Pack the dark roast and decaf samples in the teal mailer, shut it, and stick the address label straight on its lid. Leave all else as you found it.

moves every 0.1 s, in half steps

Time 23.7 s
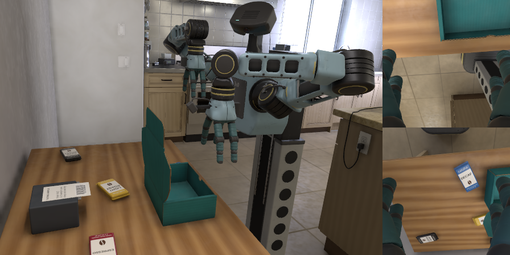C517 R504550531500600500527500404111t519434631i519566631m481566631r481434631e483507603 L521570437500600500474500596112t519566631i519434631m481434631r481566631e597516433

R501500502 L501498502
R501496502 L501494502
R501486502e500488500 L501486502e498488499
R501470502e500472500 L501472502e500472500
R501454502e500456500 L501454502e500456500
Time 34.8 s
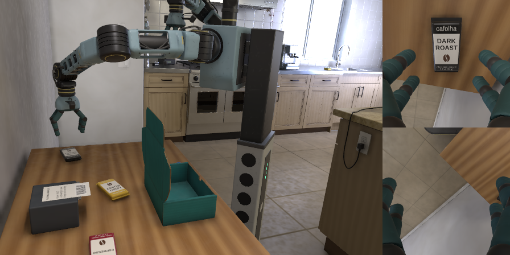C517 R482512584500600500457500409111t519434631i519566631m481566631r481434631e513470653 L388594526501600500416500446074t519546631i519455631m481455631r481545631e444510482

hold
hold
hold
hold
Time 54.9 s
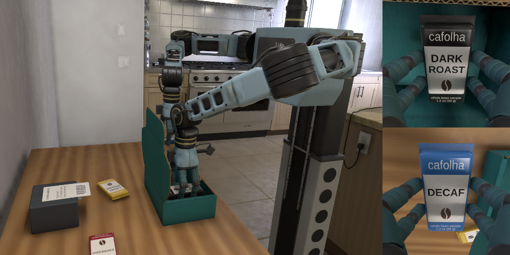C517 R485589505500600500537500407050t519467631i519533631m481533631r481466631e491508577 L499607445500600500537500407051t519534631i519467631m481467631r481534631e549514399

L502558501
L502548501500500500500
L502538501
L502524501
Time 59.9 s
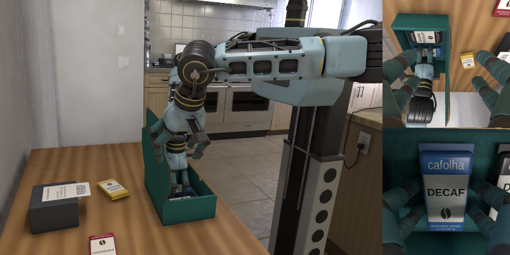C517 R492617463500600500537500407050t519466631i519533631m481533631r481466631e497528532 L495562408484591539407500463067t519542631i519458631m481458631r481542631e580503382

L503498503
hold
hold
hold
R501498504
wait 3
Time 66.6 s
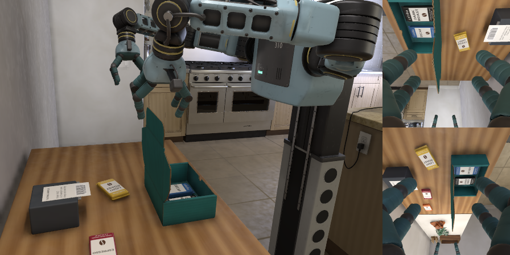C517 R448540513514590460594500534067t519458631i519542631m481542631r481458631e496501587 L484540413486591539406500466067t519542631i519458631m481458631r481542631e569495387

B485534509
B484537510
B487530508
B493516504
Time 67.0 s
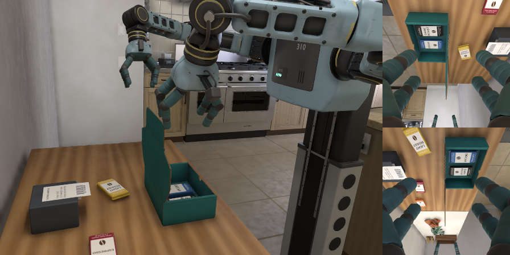C517 R461538495515591461593500536067t519458631i519542631m481542631r481458631e504501574 L500539396484590540407500463067t519542631i519458631m481458631r481542631e583495375

hold
hold
hold
hold
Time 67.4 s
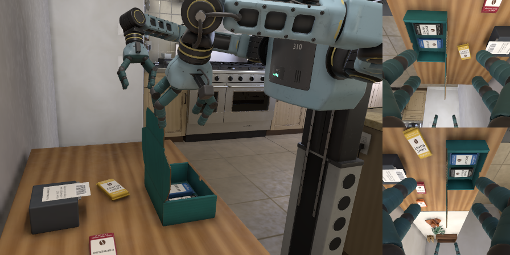C517 R458540498516590460593500536067t519458631i519542631m481542631r481458631e505501573 L496540400485591539407501464067t519542631i519458631m481458631r481542631e582495375

hold
hold
hold
hold
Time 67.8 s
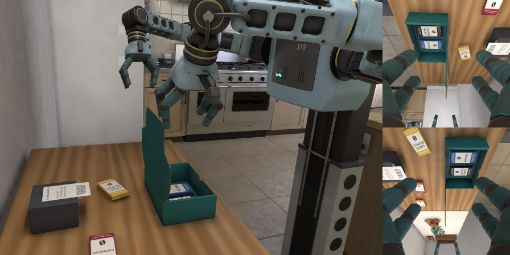C517 R460539496515591461593500536067t519458631i519542631m481542631r481458631e505501573 L499539398485591539407500463067t519542631i519458631m481458631r481542631e583495375

hold
hold
hold
hold
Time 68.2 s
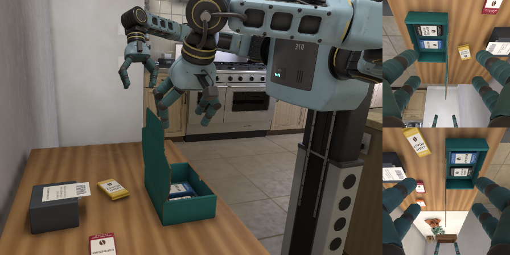C517 R459539497515591460593500536067t519458631i519542631m481542631r481458631e505501573 L498540398485591539407500463067t519542631i519458631m481458631r481542631e583495375

hold
R504516493t500501500i500499500m500499500r500501500 L500516508t500499500i500501500m500501500r500499500
R508536486 L495536517
R513564472 L491562529
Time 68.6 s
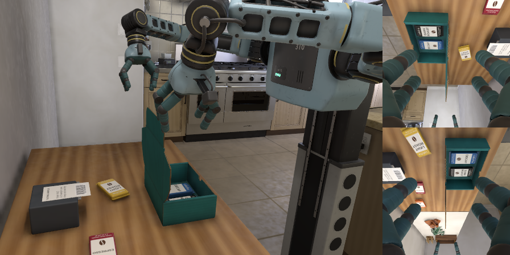C517 R460543495515591461593500536066t519459631i519541631m481541631r481458631e504502572 L497543400485591539407500463066t519541631i519459631m481459631r481542631e583496375

R517580465 L487580536
R518588462 L486590540
R518586462 L487588538e479526508
R516574467 L490574533
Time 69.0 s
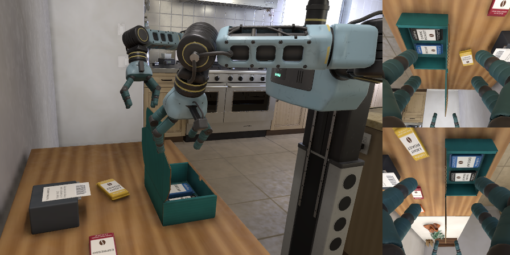C517 R462554490516591461593500536065t519459631i519541631m481541631r481459631e503507571 L495555405485591539407501463066t519541631i519459631m481459631r481541631e580501375

R514558475e493514483 L494556525
R508534486e496508486 L497534516
R506516493
L501504504
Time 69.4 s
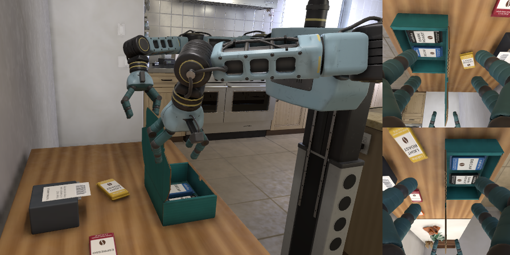C517 R463562487515591461593500536065t519459631i519541631m481541631r481459631e503509569 L494562408485591539407500463066t519541631i519459631m481459631r481541631e578503376

L503500503
hold
hold
R504516495t500505500i500495500m500495500r500505500 L498516508499502502500t500495500i500505500m500506500r500494500
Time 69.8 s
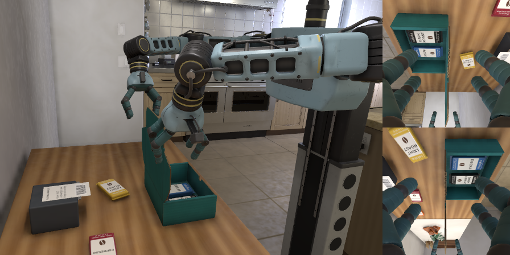C517 R463562487515591460593500536065t519459631i519541631m481541631r481459631e503509569 L494562408485591539407500463066t519541631i519459631m481459631r481541631e578503376

R506536487 L495534517
R508552481t500505500i500495500m500495500r500505500 L490552526t500495500i500505500
R509558478t500505500i500495500m500495500r500505500 L489556528t500495500i500505500m500505500r500495500
R510554480t500505500i500495500m500495500r500505500 L492554527t500495500i500505500m500505500r500495500
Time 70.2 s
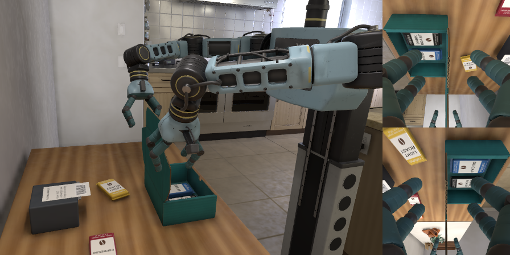C517 R464570484516591461593500536053t519466631i519535631m481535631r481464631e502512567 L492570412485591539407500464054t519535631i519465631m481465631r481535631e576505377

R510548480t500505500i500495500m500495500r500505500 L493548523t500495500i500505500m500505500r500495500
R512542483t500505500i500495500m500495500r500505500 L496542520t500495500i500505500m500505500r500495500
R509536484t500505500i500495500m500495500r500505500 L497536518t500495500i500505500m500505500r500495500
R507526490t500505500i500495500m500495500r500505500 L498526514t500495500i500505500m500504500r500495500
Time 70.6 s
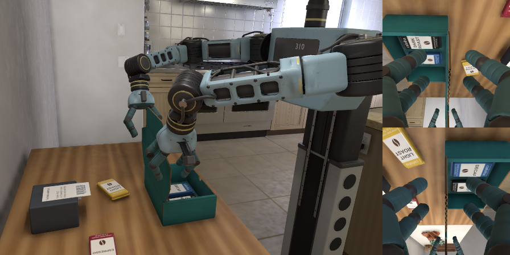C517 R465577481516591461593500536042t519472631i519530631m481530631r481470631e502515564 L491577415485591539407500464042t519529631i519470631m481471631r481530631e573509379

Rt500505500i500495500m500495500r500505500 Lt500495500i500505500m500505500r500495500
Rt500505500i500495500m500495500r500505500 Lt500495500i500505500m500504500r500495500
Rt500505500i500495500m500495500r500505500 Lt500495500i500505500m500504500r500495500
Rt500505500i500495500m500495500r500505500 Lt500495500i500505500m500504500r500496500
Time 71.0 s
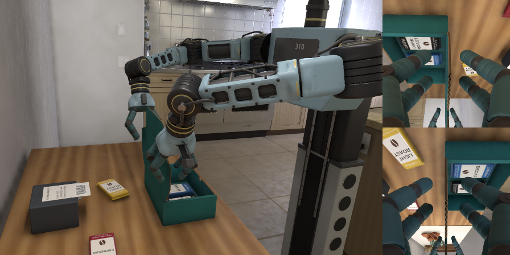C517 R466578480515591461593500536030t519478631i519525631m481525631r481475631e502516564 L491578415485591539407500464031t519523631i519476631m481475631r481524631e573510379

Rt500505500i500495500m500495500r500505500 Lt500495500i500505500m500504500r500496500
Rt500505500i500495500m500495500r500505500 Lt500495500i500505500m500504500r500496500
Rt500505500i500495500m500495500r500505500 Lt500495500i500505500m500504500r500496500
Rt500505500i500495500m500495500r500505500 Lt500496500i500505500m500504500r500496500
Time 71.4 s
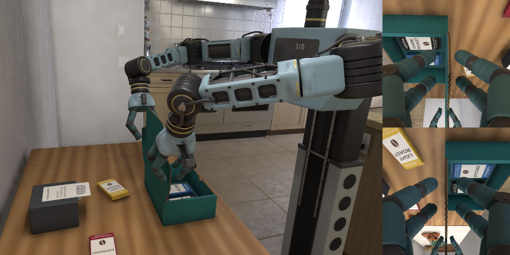C517 R466578480515591461593500536019t519484631i519519631m481519631r481481631e502516564 L491578415485591539407500464019t519517631i519481631m481480631r481520631e573510379

Rt500505500i500495500m500495500r500505500 Lt500495500i500505500m500504500r500496500
Rt500505500i500495500m500495500r500505500 Lt500495500i500505500m500504500r500496500
R504498501500502500500t500505500i500495500m500495500r500505500 L504498501502498501500t500495500i500505500m500504500r500496500
R508498502500514500500t500505500i500495500m500495500r500505500e500490506 L508498502502486501500t500495500i500505500m500504500r500496500e506490495
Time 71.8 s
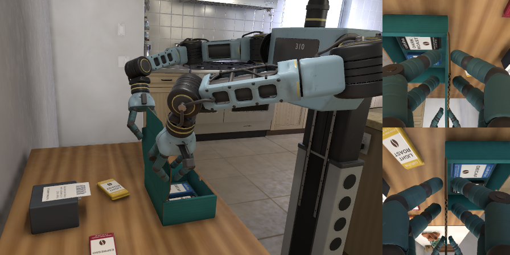C517 R466578480515591460593500536009t519489631i519514631m481514631r481485631e502516564 L491578415484591539407500464010t519512631i519486631m481483631r481516631e573510379

R511498503500528500500t500505500i500495500m500495500r500505500 L511498503502472501500t500495500i500505500m500499500r500496500
R515498505500540500500t500505500i500495500m500495500r500505500 L515498507500460500500t500501500i500505500r500501500
R519498506500546500500t500502500i500495500m500495500r500505500 L518498510500454500500t500502500i500505500
R520498504500550500500t500499500i500495500m500500499r500505500 L517498512500450500500t500502500i500505500
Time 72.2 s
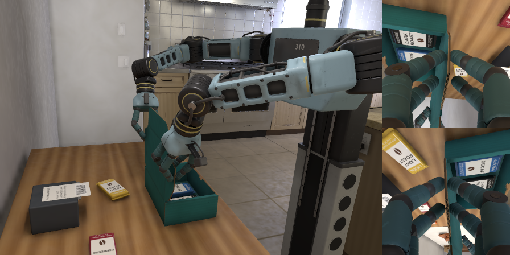C517 R467578481507591458599500516001t519492632i519509631m481511632r481492631e503514568 L493578416477591535416500445003t519511631i519492631m481483631r481515631e576507377

R520500502500550500500t500502499i500499499m500497499r500501499 L517498512500450500500t500499500i500503500r500501500
R521500500500552500500t500507497i500495497m500492496r500505497 L515498513500450500500t500495499i500503498m500505499r500494499
R519500499500552500500t500511496i500491495m500486495r500509495 L515498513500450500500t500492497i500507496m500509497r500490497e509476497
R520498498500552500500t500512495i500488494m500484493r500511495 L514500515502448501500t500494498i500505497m500507498r500493498
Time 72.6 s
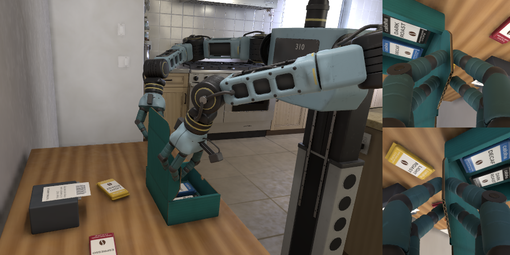C517 R470578481494591458599501488000t519492632i519507630m481510631r481495629e504513572 L494578417468591527434499424000t519510631i519495630m481485630r481510629e580504375

R520498498500552500500r500509496 L512498516502448501500t500494497i500506497m500506498r500495498
R520498496498552499500e499488498 L511498518502448501500t500493497i500506497m500506498r500497498
R519498493498552499500 L509498519502448501500i500507496m500507497r500496498
R519498491498552499500 L509498519500448500500t500491496i500508496m500508497r500495498
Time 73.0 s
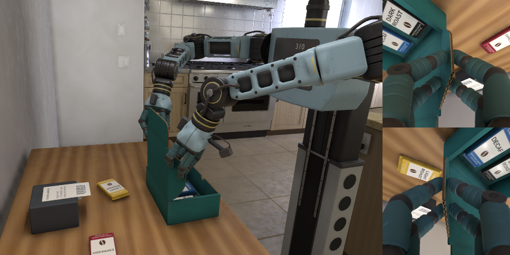C517 R472578480483591461592500460000t519492631i519506630m481509631r481495630e504511573 L496578419461590518458500409000t519510631i519495629m481488629r481506627e580501375

R517498491500552500500m500488495r500510495 L507498519500448500500i500509496
R518498489500550500500 L507498519500448500500i500508496m500505498
R518498489500550500500 L504498520502448501500m500504499
R517500486500552500500 L504498522502448501500
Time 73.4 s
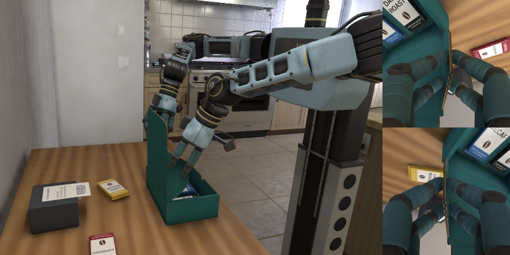C517 R474578479473591468578500437000t519492631i519506630m481509631r481494630e503510571 L497578422458591506485500401000t519510630i519495629m481489629r481506628e578499377

R517500486500552500500 L502498521502448501500e469494520
R515500486500552500500 L500498521500448500500e463494524
R515498484498550501500 L500498521500448500500i500509496m500502499r500495497e460494528
R513498483498550501500 L498498520500450500500
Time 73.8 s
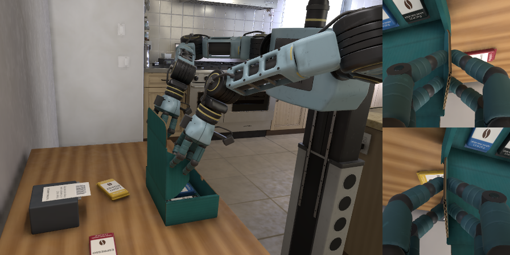C517 R476578477465591476557500418000t519493631i519507630m481508631r481494630e502511566 L497578424458591494513500401000t519510630i519495630m481490629r481507628e573498380

R513498483498550501500 L500498521499450502500
R519502487496548507500e490504451 L504502522498452508500
R524506490493544515500 L512506522495456515500m500501500r500493497
R534512500488532526500 L523512522491468529500
